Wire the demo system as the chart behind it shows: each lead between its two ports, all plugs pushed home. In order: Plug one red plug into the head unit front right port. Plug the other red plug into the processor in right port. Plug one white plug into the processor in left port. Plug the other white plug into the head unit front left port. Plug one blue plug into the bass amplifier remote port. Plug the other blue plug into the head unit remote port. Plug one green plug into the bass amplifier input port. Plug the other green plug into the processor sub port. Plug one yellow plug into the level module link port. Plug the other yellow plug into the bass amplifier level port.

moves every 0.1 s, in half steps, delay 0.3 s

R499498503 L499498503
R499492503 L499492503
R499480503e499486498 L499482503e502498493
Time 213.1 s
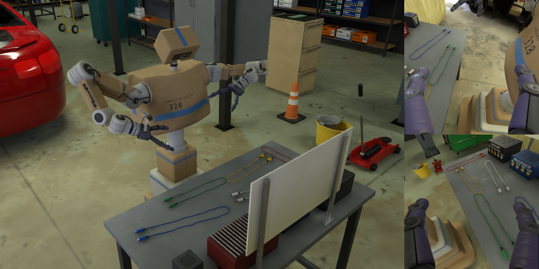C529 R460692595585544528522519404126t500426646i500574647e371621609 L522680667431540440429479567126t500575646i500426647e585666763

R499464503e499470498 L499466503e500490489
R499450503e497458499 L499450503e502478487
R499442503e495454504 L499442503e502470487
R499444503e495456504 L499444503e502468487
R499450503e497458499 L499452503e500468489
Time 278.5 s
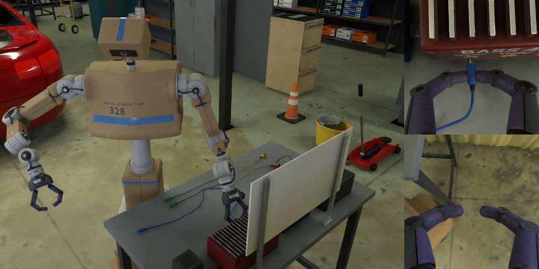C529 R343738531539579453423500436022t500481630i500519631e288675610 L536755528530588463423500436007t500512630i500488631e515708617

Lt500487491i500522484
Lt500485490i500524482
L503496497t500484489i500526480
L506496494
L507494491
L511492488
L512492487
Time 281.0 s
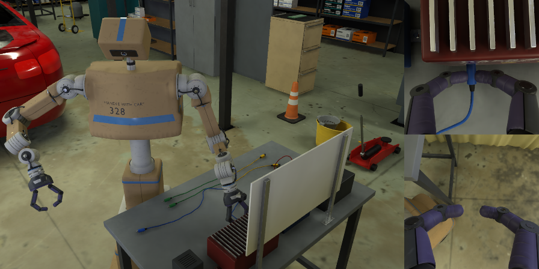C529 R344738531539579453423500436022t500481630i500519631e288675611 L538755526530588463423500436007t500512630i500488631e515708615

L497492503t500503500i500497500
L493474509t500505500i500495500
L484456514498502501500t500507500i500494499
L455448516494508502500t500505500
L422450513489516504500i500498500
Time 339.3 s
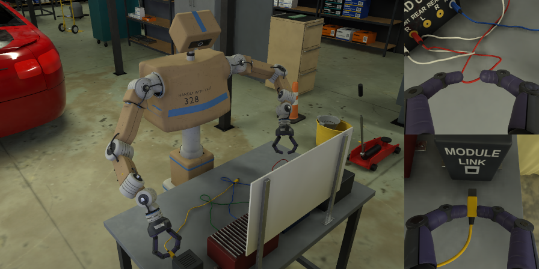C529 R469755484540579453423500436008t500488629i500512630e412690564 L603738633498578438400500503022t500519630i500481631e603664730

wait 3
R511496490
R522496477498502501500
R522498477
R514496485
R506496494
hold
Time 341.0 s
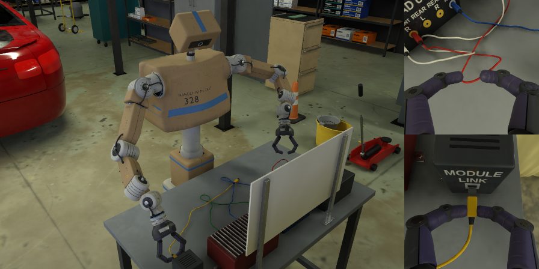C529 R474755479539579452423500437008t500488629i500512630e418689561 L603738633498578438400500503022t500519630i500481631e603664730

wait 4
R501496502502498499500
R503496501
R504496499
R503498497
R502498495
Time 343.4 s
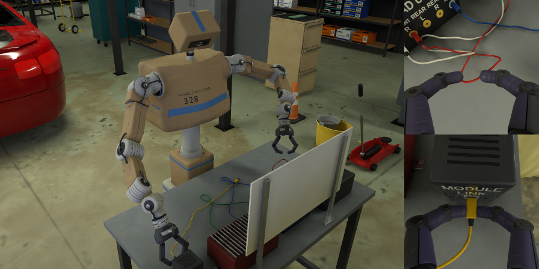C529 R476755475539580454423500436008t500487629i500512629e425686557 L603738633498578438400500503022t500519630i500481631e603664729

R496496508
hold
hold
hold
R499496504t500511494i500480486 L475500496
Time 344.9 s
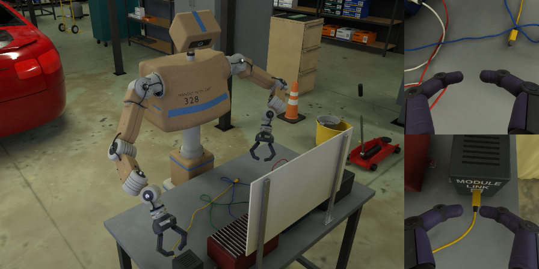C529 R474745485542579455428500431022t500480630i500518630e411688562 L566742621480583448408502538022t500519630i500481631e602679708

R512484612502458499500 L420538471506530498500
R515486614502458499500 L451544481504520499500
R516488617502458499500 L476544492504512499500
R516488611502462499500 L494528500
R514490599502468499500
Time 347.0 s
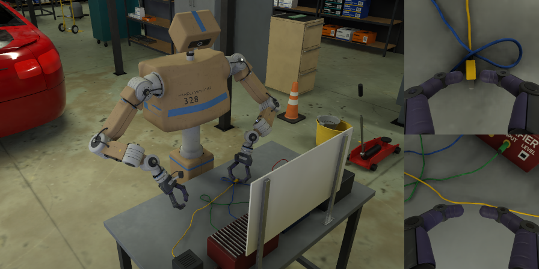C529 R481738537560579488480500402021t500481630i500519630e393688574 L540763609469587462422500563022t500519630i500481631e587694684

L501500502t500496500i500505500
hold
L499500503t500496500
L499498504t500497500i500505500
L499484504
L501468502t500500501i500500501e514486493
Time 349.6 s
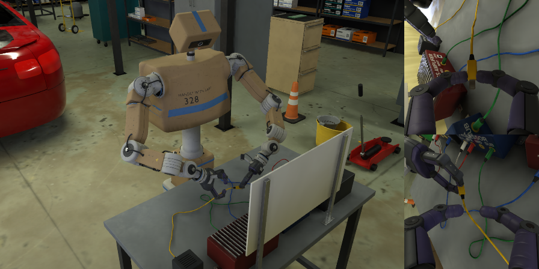C529 R527730555570561536484563424021t500481630i500519630e433687558 L538737560436556447509574566008t500513629i500489630e581675650

L499496504
hold
hold
hold
hold
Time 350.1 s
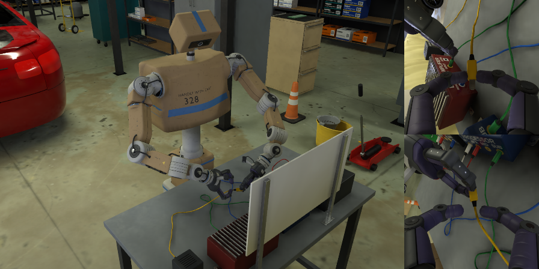C529 R530731557571560537485564425021t500481630i500519630e436688559 L538737557435555447513576563008t500513629i500489630e577673646

L499496509
hold
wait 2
R511510507
R522520509
R528524513503500501500
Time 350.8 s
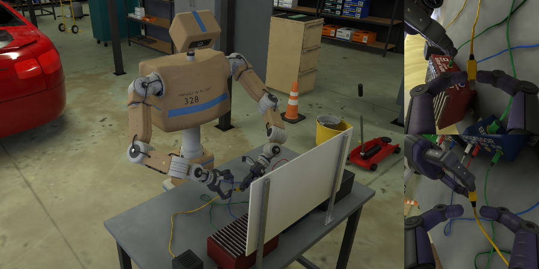C529 R530731557571560537485564425021t500481630i500519630e436688559 L538737558435555447513576563008t500513629i500489630e578673647

R526520514
R520516514
R514510510
R507504508
hold
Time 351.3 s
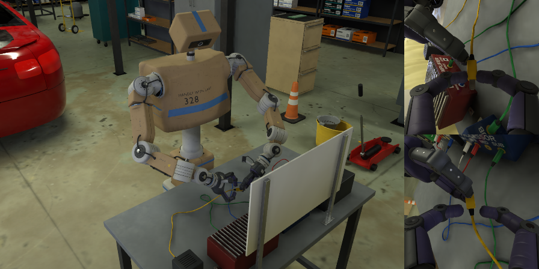C529 R536737559570560538485565426021t500481630i500519630e442689560 L538737558435555447513576564008t500513629i500489630e578673647

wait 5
R499496504
hold
hold
Rt500506500i500495500
hold
hold
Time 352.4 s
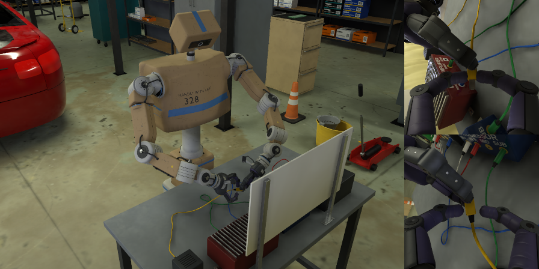C529 R537738560570560538484565426021t500481630i500519630e443689561 L538737558435555447513576564008t500513629i500489630e578673647

Rt500498499i500495500
Ri500498500
Rt500505496i500491495
Rt500513493i500483489
Rt500511495i500486491
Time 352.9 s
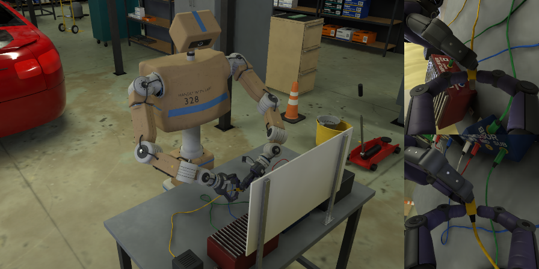C529 R537738560570560538484565426013t500484630i500513631e443689561 L538737558435555447513576563008t500513629i500489630e578673647

Rt500508497i500490495
Rt500510495i500487493 Lt500491496i500515491
Rt500512493i500485491 Lt500490494i500517488
Rt500513492i500482489 Lt500488493i500520486
Rt500515491i500480487 Lt500486491i500522484
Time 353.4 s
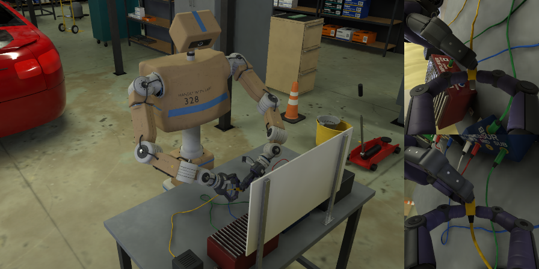C529 R537738560570560538485565426009t500486630i500511629e443689561 L538737558435555447513576563008t500513629i500489630e578673647

Rt500517489i500477484 Lt500489493i500518488
L498494505t500496498i500507497
Rt500517488 Lt500501500i500499500
L500494506t500503500i500497500
R498498501 L503492509t500505500i500495500
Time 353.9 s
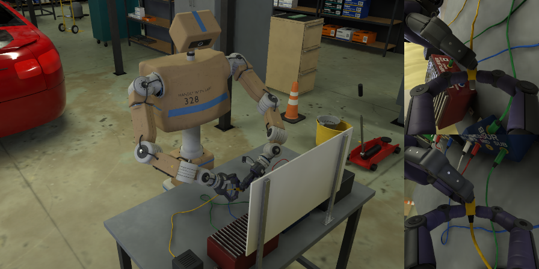C529 R537738560570560538485565426009t500486630i500511630e442689561 L538737558435555447513576564008t500513630i500489630e578673647

R487498488 L517482519t500506500i500493499
R473500471496502499500 L530472532500498500500t500503500i500495500
R459502455485510499500 L547466549505488507500
R450502450471518497500 L558468562511476513500
R446502443461524499500 L564476573514466516500e566520602
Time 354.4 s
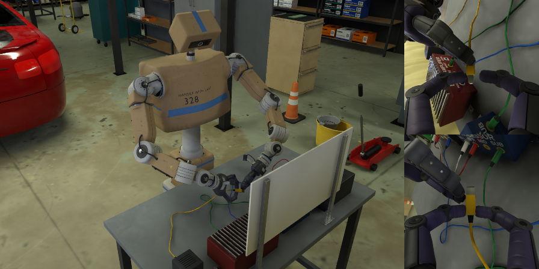C529 R535738556571560537484564425008t500486630i500511630e441688560 L542734561436555447512576564021t500520630i500482630e583674651

R442504440458530500500 L564486577517460519500
R442504438460534501500 L559496577518458521500
R439504435463538503500 L558500573520456520500
R440506432467540508500e444506526 L552504569520456520500
R440508428471542514500 L551506567518454521500
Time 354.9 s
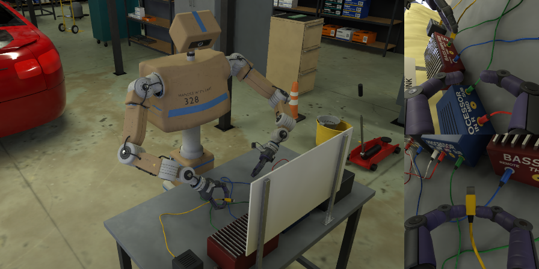C529 R521740540575567501466539414008t500486630i500511630e420694565 L558729578446555436482567572022t500520630i500481630e598679677

R442512425478540523500 L551508567518456521500
R443518425486540526500e510508505 L549508565518456521500
R449530427489536527500e531518510 L549508565520456520500
R461540439492530526500e544524516 L548508564519456519500
R480546461497520520500e544518510 L548506564519456519500
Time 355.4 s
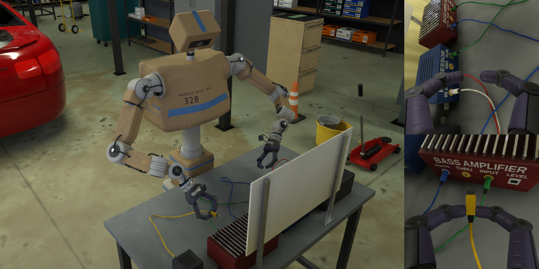C529 R505744520557573462435513425008t500486630i500511630e412695569 L572731594464559428443547567022t500520630i500481630e601681700

R496544478498512513500 L549508565518456521500
R504526492 L549508565518456521500
R502508499 L549508567519456519500
L553508570521454518500
L555508570519456519500
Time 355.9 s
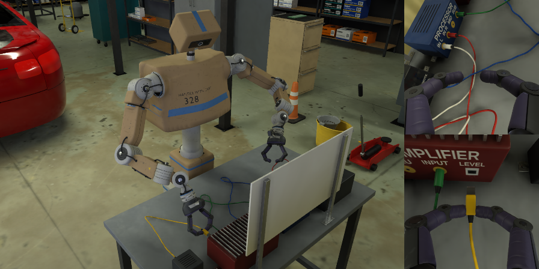C529 R500754510539579452423500436008t500486630i500511630e420698571 L585734611481566428414524544022t500520630i500481630e602676716

L554508568517460517500
L547506562516466515500e506462530
L538506552513474512500e505468521
L529504539509482507500e503478514
L516502522505490502500
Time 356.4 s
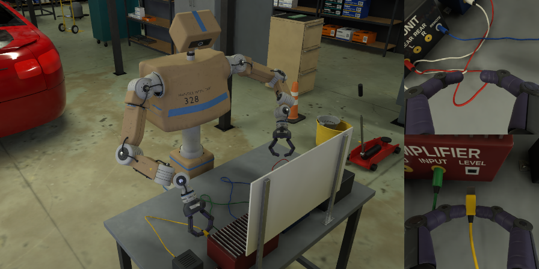C529 R500754510539578452423500437008t500486630i500511630e420698571 L599737628495576435401504512022t500520630i500481630e603667727

hold
hold
L496496501500500500500
Rt500517487i500478485
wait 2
L497498499
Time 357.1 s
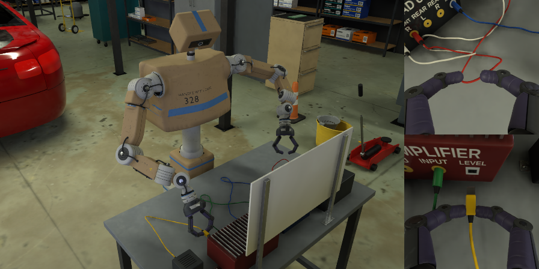C529 R500754510539578452423500437008t500486630i500511630e420698571 L603738633498579438400500503022t500520630i500481630e603664729

R497498499 L497498497
L497498497
hold
hold
hold
R507500491501504502500
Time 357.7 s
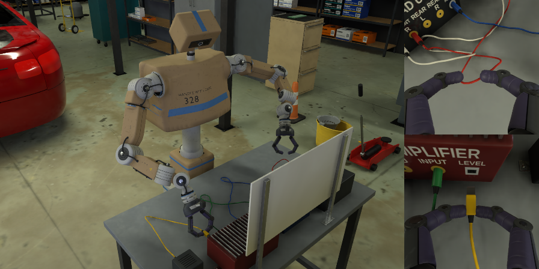C529 R500754510539579452423500437008t500486629i500511630e420698571 L603738633498579438400500503022t500520630i500481630e603664729

R517504481503506501500
R518502479
R511498483500502500500
R504496492
hold
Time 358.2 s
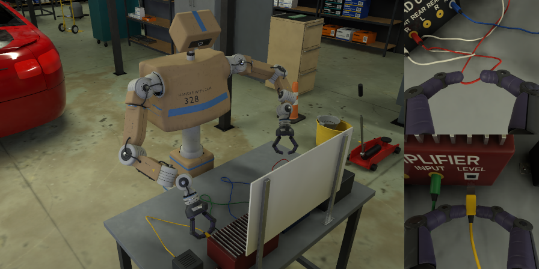C529 R503755506537579452421500439008t500486629i500511630e425698570 L603738633498579438400500503022t500520630i500481630e603665729

hold
hold
R500498500
R501500497
R501498497
R501498497
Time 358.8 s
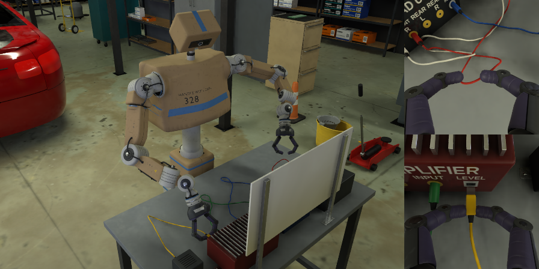C529 R504755505537579452421500439008t500486629i500511630e426698569 L603738633498579438400500503022t500520630i500481630e603664729

R502496495
R504496494
R502496495
hold
hold
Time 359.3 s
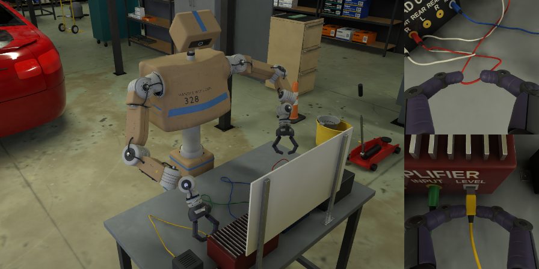C529 R505755504537579452421500439008t500487629i500511630e428697568 L603738633498579438400500503022t500520630i500481630e603664729

R504496494
R507494489
R510492486
R510492486
R513492483
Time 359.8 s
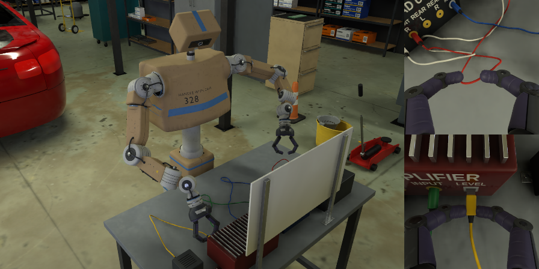C529 R506755503537579452421500439008t500487629i500511630e429697568 L603738633498579438400500503022t500520630i500481630e603665729

R512492481
R511492483
R507492489499502498500
R501494496t500515491i500476483
R494496502
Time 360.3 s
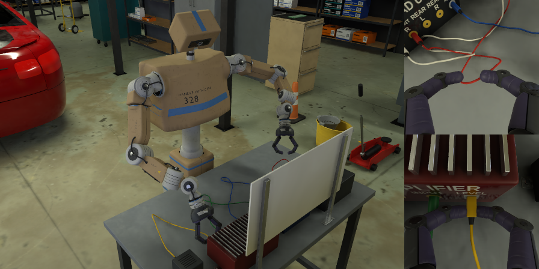C529 R507755501537580452421499439008t500487628i500512630e432696567 L603738633498579438400500503022t500520630i500481630e603665729

R495498504
hold
hold
R495498504
hold
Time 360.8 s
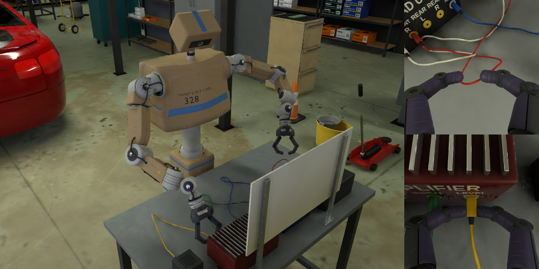C529 R507755502537579451421500439008t500487629i500512630e431697568 L604738633498579438400500503022t500520630i500481630e603665729

R495498504
Rt500516489
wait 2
Rt500508495i500487492
R494498502t500499500i500499500
Rt500498500i500502500
R493494505t500496500i500504500
R491480510t500490500i500511500
R486462515499498498500t500483500i500516500e480498497
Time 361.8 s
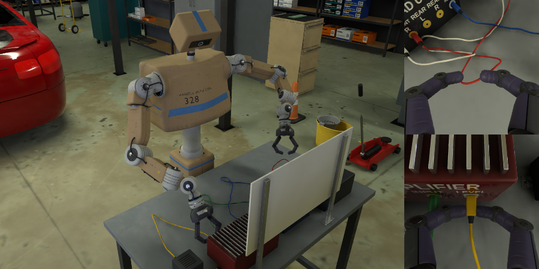C529 R507755502537579451421500439011t500485630i500512631e430697568 L603738633498579438400500503022t500520630i500481630e603664729

R476446528498492494500t500489500i500513500
R467438539497482491500t500495500i500507500
R458438549495472487500t500501500
R454444555496464489500
R453450559496458495500e423474498
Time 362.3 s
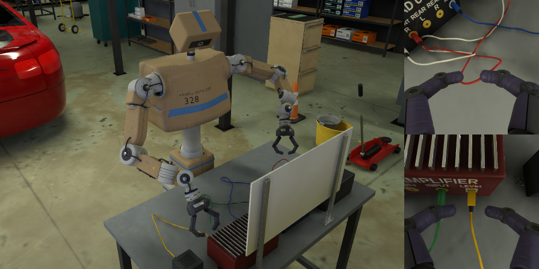C529 R503745507542577452424501435041t500470630i500528631e421697569 L603738633498579438400500503022t500520630i500481630e603664729

R457458558499458503500e437462484
R460462555501460508500
R464466549504466511500
R470472540506474511500
R477478530505482509500
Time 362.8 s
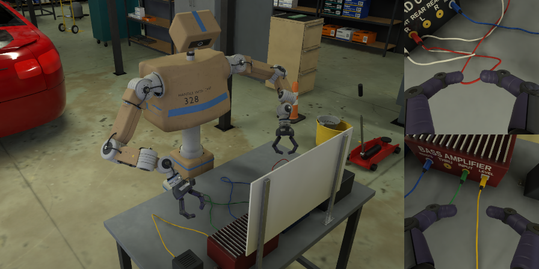C529 R492733522557575467450500414040t500472630i500528631e403691569 L603738633498579438400500503022t500520630i500481630e603665729

R485488518
hold
hold
R498496501500498500500
hold
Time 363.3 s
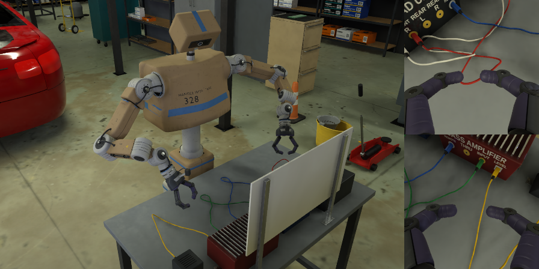C529 R487729528557579476461500408040t500472630i500528631e400686566 L603738633498579438400500503022t500520630i500481630e603665729

hold
hold
hold
hold
hold
hold
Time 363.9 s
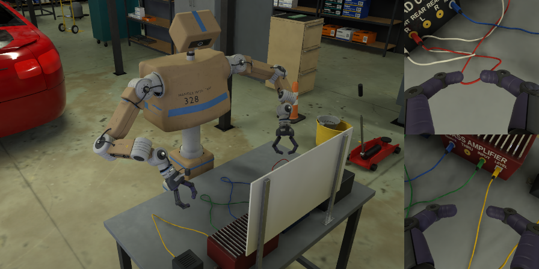C529 R487729528557579477462500407040t500472630i500528631e400685565 L603738633498579438400500503022t500520630i500481630e603665729

hold
hold
hold
hold
